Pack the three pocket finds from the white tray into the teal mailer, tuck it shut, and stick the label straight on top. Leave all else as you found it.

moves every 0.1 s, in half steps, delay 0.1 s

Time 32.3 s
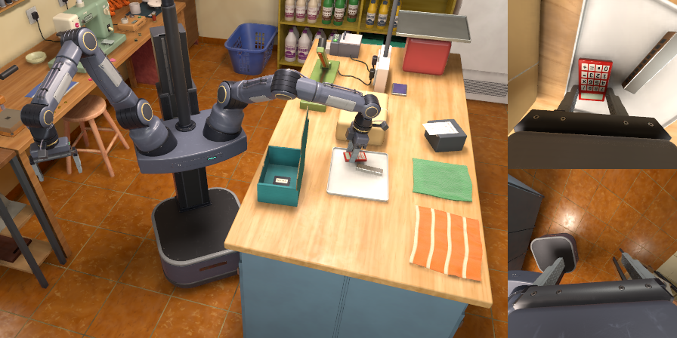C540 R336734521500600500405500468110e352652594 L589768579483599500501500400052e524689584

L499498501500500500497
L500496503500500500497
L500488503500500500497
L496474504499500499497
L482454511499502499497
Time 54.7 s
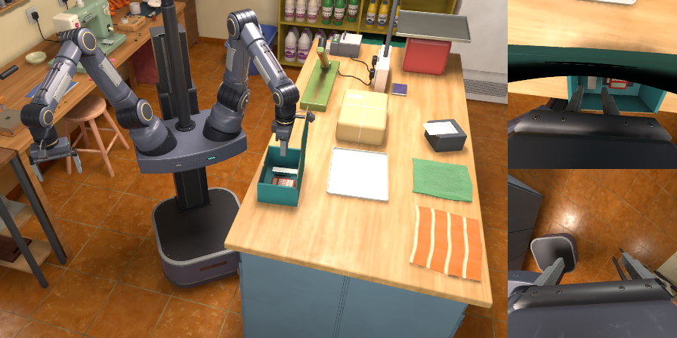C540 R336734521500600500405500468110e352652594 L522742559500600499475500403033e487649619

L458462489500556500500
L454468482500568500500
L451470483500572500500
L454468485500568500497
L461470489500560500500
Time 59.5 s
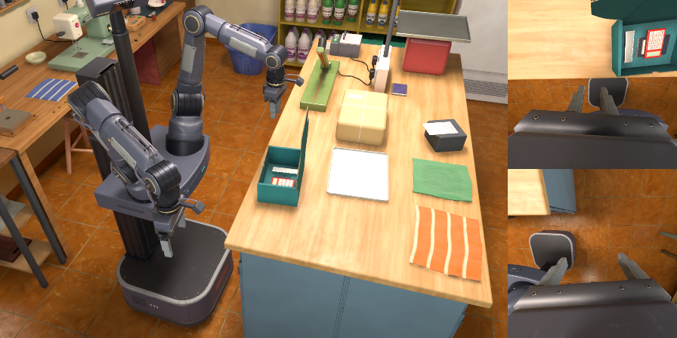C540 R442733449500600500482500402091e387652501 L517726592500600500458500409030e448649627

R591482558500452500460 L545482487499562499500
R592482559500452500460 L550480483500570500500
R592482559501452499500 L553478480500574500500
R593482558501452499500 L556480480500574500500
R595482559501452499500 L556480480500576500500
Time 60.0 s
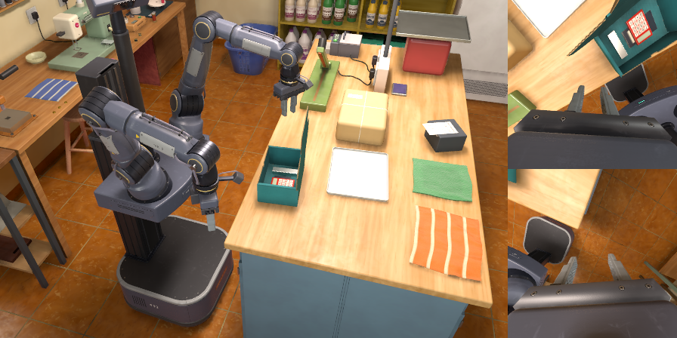C540 R466728464500600500525500403052e395654496 L529722588500600500415500447030e457652621

R595482559499452499500 L556482480500576500500
R592480559499452499500 L549484482499568499500
R592480559500452500500 L542486487499558499500
R595480559500450500500 L535488488499548499500
R592484556500452500500 L526492492500536500500
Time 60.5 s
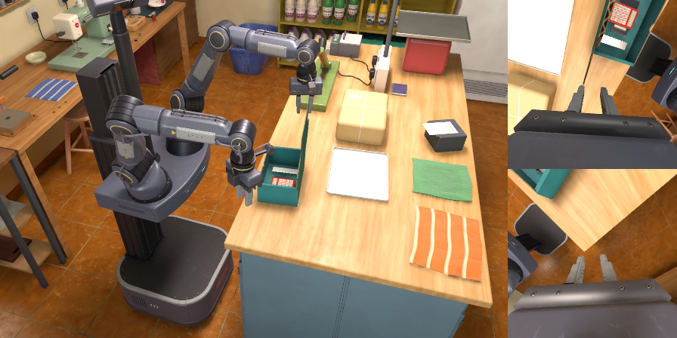C540 R491724478499600500563500422030e412658492 L542718583500600500400500504030e469658615

R591482558501452499500 L515494495500524500500
R594482561501452499500 L508496497500516500500
R593482558499452499500 L503496500
R590482555499454499500 L500498500
R583484551500458500500
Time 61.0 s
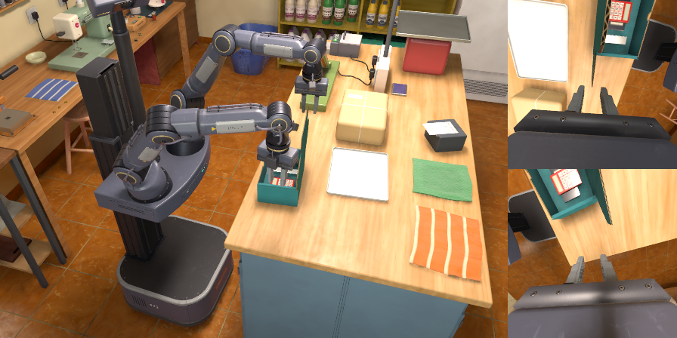C540 R515719493499600500590500456030e434667494 L546717582500600500402500520030e474661613

R570486545501464499500
R550490532500474497500
R531492520500482497500
R513496509
R503498503500498500500
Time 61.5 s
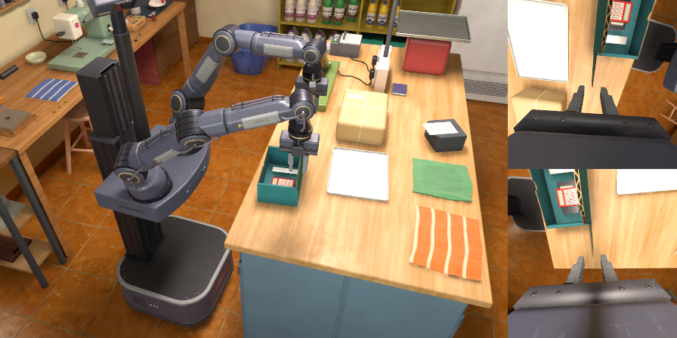C540 R529717502500600500598500480030e452677503 L546717582500600500402500520030e474661613

hold
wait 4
R496498502
hold
R496498502
hold
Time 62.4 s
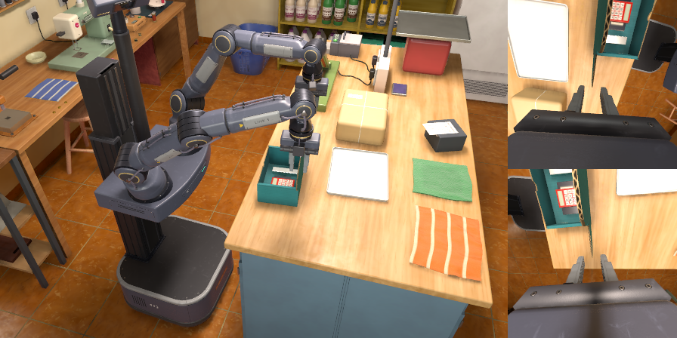C540 R529717502500600500598500480030e453677504 L546717582500600500402500520030e474661613

hold
R497506503 L497508497
R499518507 L497518494
R499532513 L495532490e498502487
R501540514 L495538487
R499536513 L492534488
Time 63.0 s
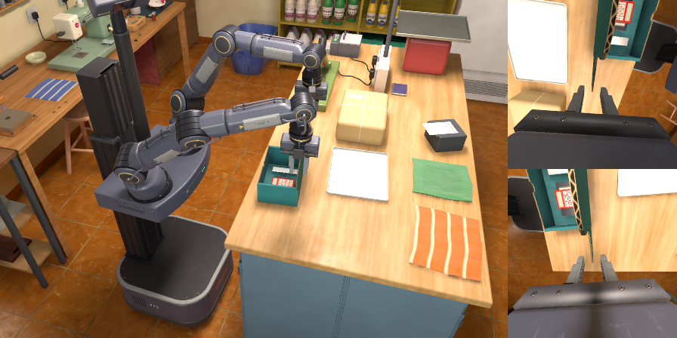C540 R530723504500600500598500480030e452677503 L546723580500600500402500520030e474661612

R499526510 L495524493
L497512497
hold
hold
R499500501500500500495 L499498499500500500495
hold
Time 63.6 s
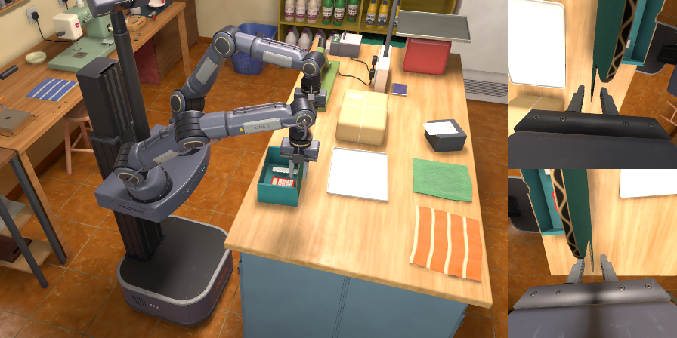C540 R530726505500600500598500480030e452677502 L545726579500600500402500520030e474661611

hold
R497498500 L497498503499500499495
R497498500500500500495
L497498500500500500495
R497498500500500500495
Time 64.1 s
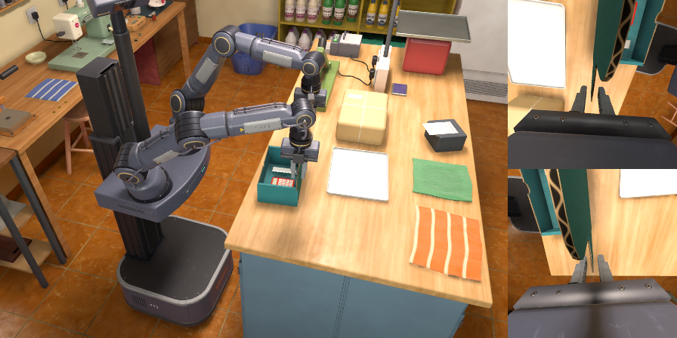C540 R530726505500600500598500480020e452677502 L545726579500600499402500520021e474661612

L497498500501500499495
R497498500500500500495 L499498501
L499498501500500500497
R499500501500500500497
L497498500500500500497
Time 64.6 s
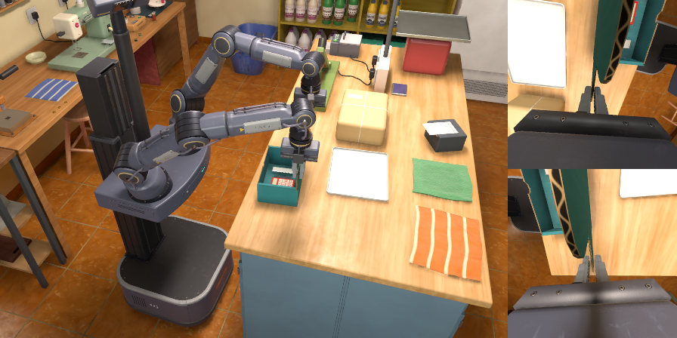C540 R530726505499600500598501480005e452677502 L545726579500600500402500520005e474661611

R497498503499500499497 L497498500
hold
hold
Le509504511
L497498500500500500505e515506522
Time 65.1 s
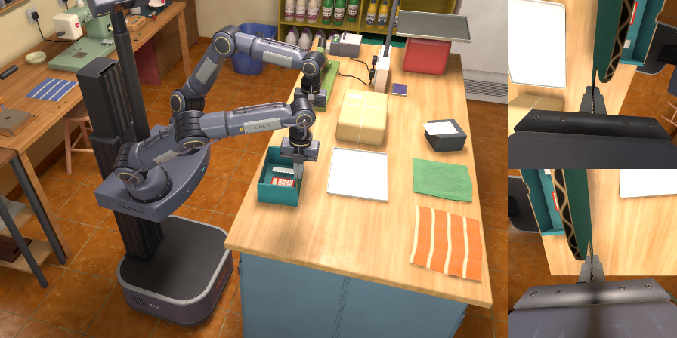C540 R530726505500600500598500479002e452677502 L545726579500600500402500520002e474661611

R499498501500500500505 Le518508527
Le520510529
Le521512530
Le521512527
Le520512526
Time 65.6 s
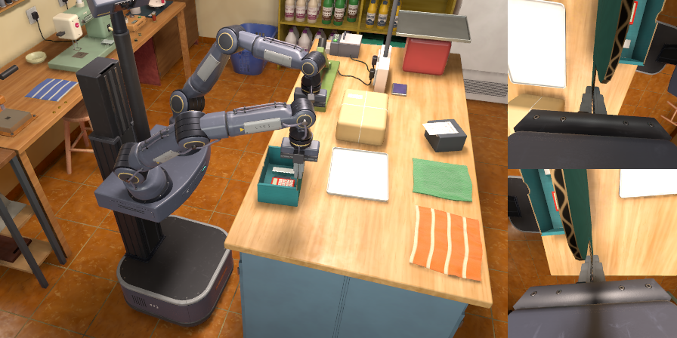C540 R530726505500600500598500480002e452677502 L545726579500600500402500520002e478663620

Le521514524
R496498502500504500500 L497500500500496500500
R493498502500508500500 L494500500500492500500
R489498503500518500500 L489498501500482500500
R485498505500528500500 L483498501500472500500
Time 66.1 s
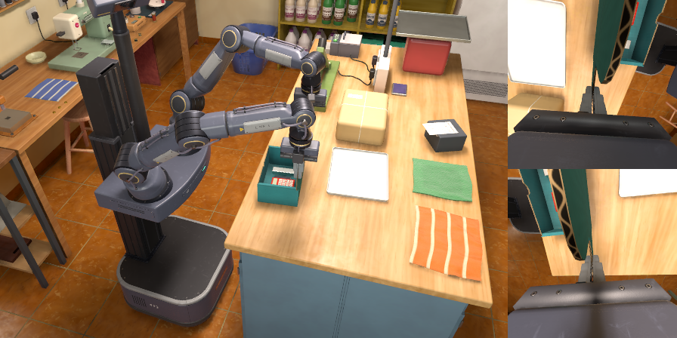C540 R530726505500600500597500477002e452677502 L545726579500600500402500517002e480664623

R480498507500536500500 L480498501500464500500
R482498508500538500500 L479498500500462500500
R481498509500540500500 L480498498500460500500
R482498511500540500500 L481498497500460500500
R484498512500540500500 L480498495500460500500
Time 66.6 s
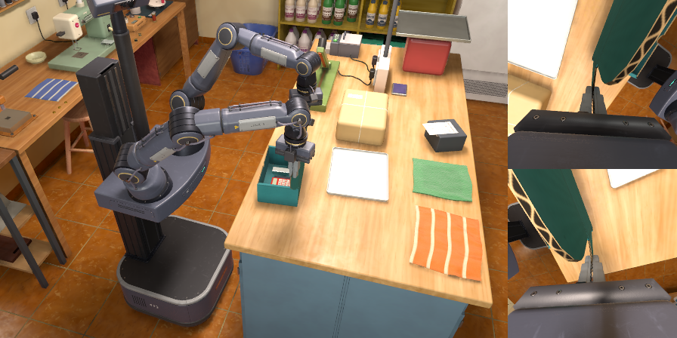C540 R526726507500600500587500450002e448673502 L541726579500600500401500488002e477662624

R484498512500540500500 L480498495500460500500
R485498513500540500500 L481500494500460500500
R487498515500538500500 L483498492500462500500
R487498515500538500500 L481498491500460500500
R488498516500538500500e493494502 L481498491500462500500
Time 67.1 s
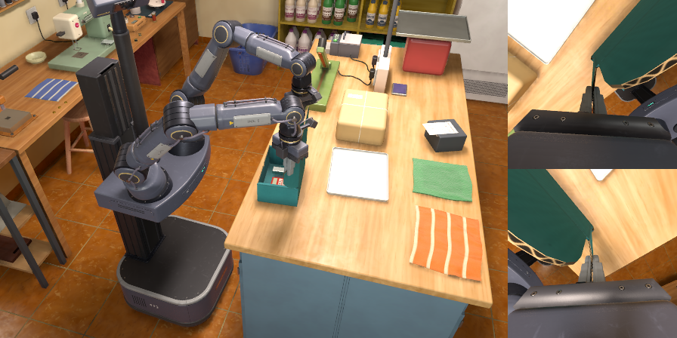C540 R523726510500600500564500423002e444669503 L537726577500600500411500454002e473659623

R488498516500540500500 L483498490500462500500
R490498517500540500500 L484500488500462500500
R491498519500540500500 L485500487499460499500
R492498517500538500500 L485498487499460499500
R494498519500538500500 L488498486500462500500
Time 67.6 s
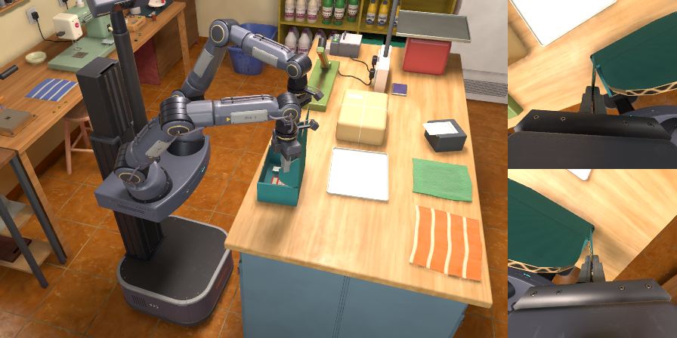C540 R520726514500600500533500406002e442667505 L533726575500600500432500427002e471658622

R494498519500538500500 L489498485500462500500
R497498519500538500500 L489498485500462500500
R497498519500538500500 L489498485500460500500
R498498517500538500500 L491498483500462500500
R498498517500536500500 L492500485499464499500
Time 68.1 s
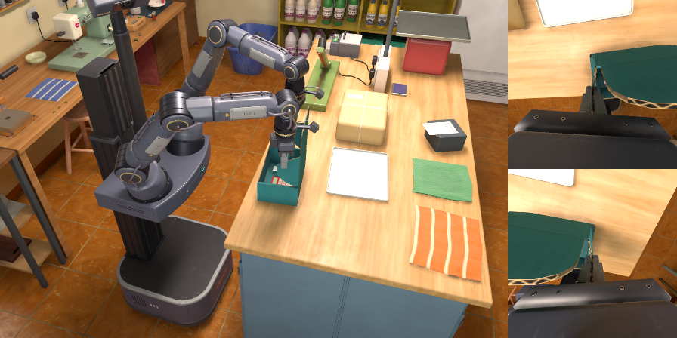C540 R519726519500600500496500400002e442665508 L530726570500600500464500407002e469657618

R499498513500528500500 L495500487499474499500
R499498510500520500500 L494498492499482499500
R495500506500510497500 L494500497498490496500
R490504505498504490500 L489504501498496490500
R482508502496500480500 L483510504496500480500
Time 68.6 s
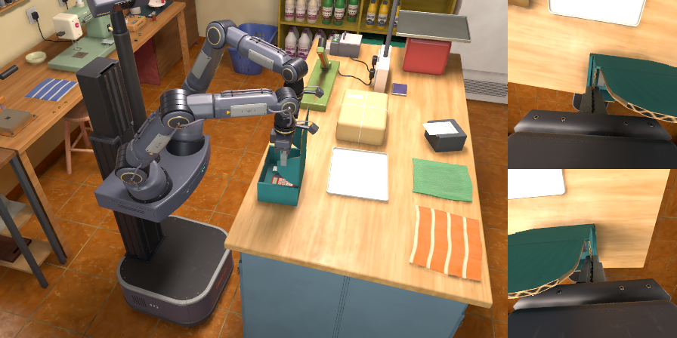C540 R520726521501600500478500402002e441664510 L529726568501600500481500402002e468657617

R478514504494500471500 L476516505494500471500
R471520506493500464500 L472520507493500464500
R471522506492500461500 L471524506492500461500
R473526506491500462500 L475526507492500461500
R475528504492500461500 L476528505492498461500
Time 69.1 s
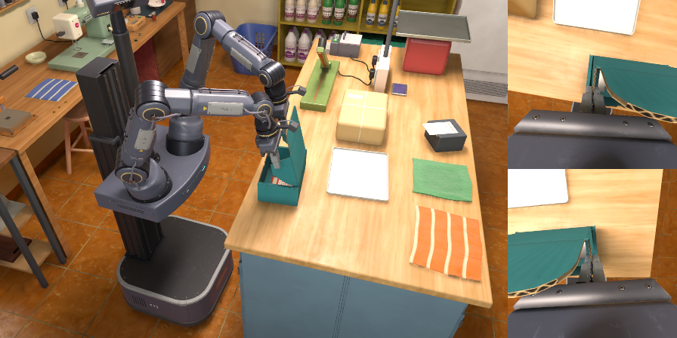C540 R514731522530595494478500402002e421654507 L523731569530595494481499402002e454650628

R476530505492500461500 L478528507492498461500
R478530504492500461500 L479528505492498461500
R482532502493500464500 L485530505493500464500
R485530502494500465500 L486530504493500464500
R489528501494502468500 L489526503494498468500
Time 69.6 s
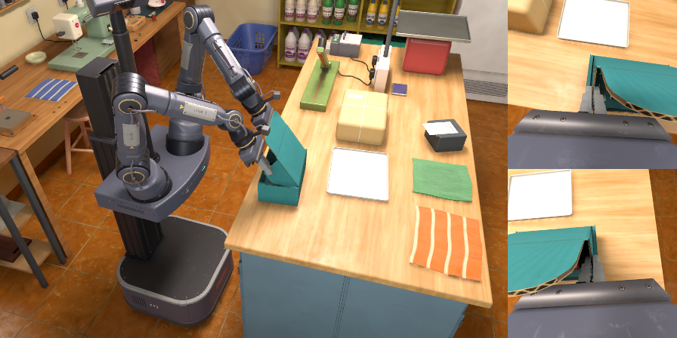C540 R509738523557581488479500402002e411651509 L519738570557581488481499402002e447649631

R490526502494502473500 L492522503494498473500
R492524500496502478500 L494520503495498476500
R493520502496500480500 L496518502495498479500
R494518500498500485500 L496514502495498482500
R497510500500500492500 L497506500497498489500
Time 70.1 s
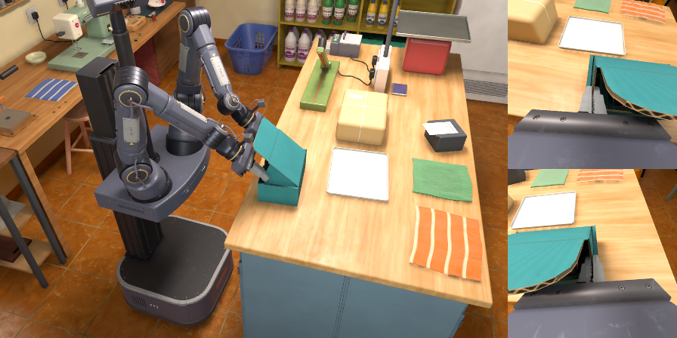C540 R507744523575564484479500402002e412650515 L517745571575565484481499402002e445648623

R499502501501500499500 L500498500500498497500
R500494500503500508500 L501490501502498507500
R501486499504502517500 L503484500504500514500
R503482500504502520500 L504480501504500520500
R504480498505500521500 L506478500504498520500
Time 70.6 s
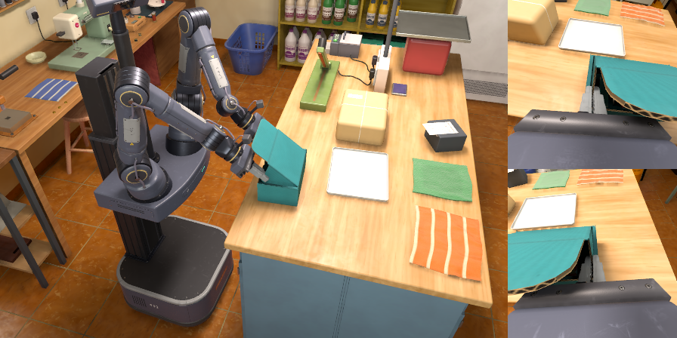C540 R507744523574565484479500402003e412650515 L517745571574565485481499402002e445648623

R507478498505500521500 L506478500504498520500
R507478498507500522500 L504478498504498522500
R507476498505500524500 L506476500504500522500
R507478498505500524500 L506476500504500522500
R506482500505500518500 L506482500504500517500
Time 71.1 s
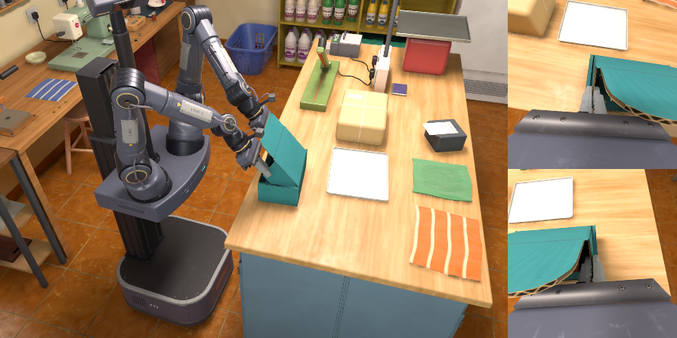C540 R509739523560579487478500402002e410650512 L519739570559580488481499402002e446648630

R501488501505500510513 L501488499502500510513
R499494501502500504500
L497496500500498500500
R499498501
hold
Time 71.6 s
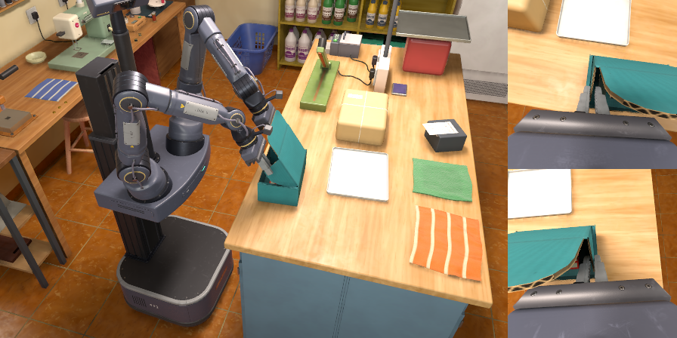C540 R509737523552585489479500402015e412651511 L520737570552585489481499402015e448649631

L499500501
hold
hold
R497496500 L497498500
R489490503 L490490502
R480480507500500500515 L482482505500502500515
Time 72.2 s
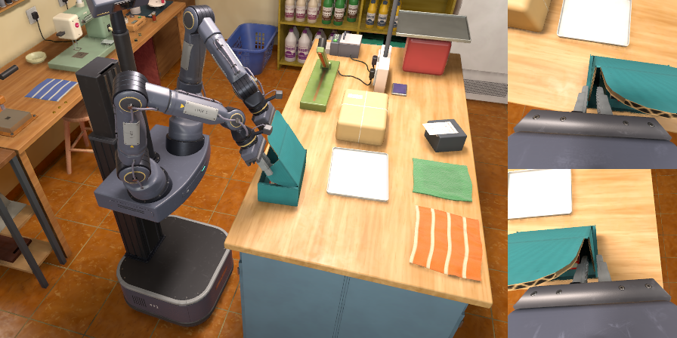C540 R509736523552585489479500402015e412651511 L519737570552585490482499402015e448649631

R474466514496492502500 L475474513500510500500
R471458520489480503500 L477472517501518501500
R480454531479466505500 L488480522503526503500
R486452539471452506500 L503492524506534503500
R491448549464442507500 L513500525506538503500
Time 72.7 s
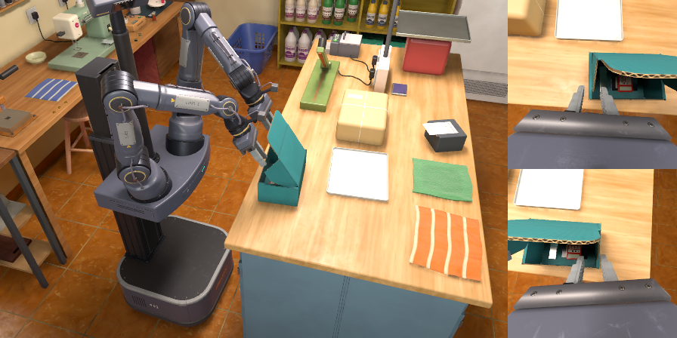C540 R504727528552585489496490401030e405650509 L515731574549586483468500405030e444649640

R490444550461436508500 L514502521506538503500
R485442552459432509500 L514504521504538504500
R484440550458430508500 L516506518503538503500
R488440552458430508500 L518508516504538501500
R497440551457430509500 L519510512504538501500
